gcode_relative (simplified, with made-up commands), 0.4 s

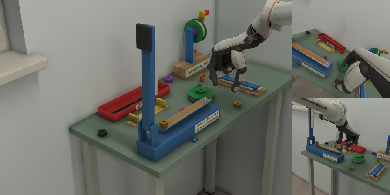R 433 -388 116, 4 6 -100, 96 -29 2, 31, tips 22 30 176, 22 103 178, 9 62 105, -14 57 94, -30 56 85. Camera 23 1018 831, 40 -79 -46, -90 -43 -4

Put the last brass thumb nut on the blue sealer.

G91 G1 X-21.0 Y-50.6 Z-21.1 A-3.2 B2.1 C9.1 S31.5
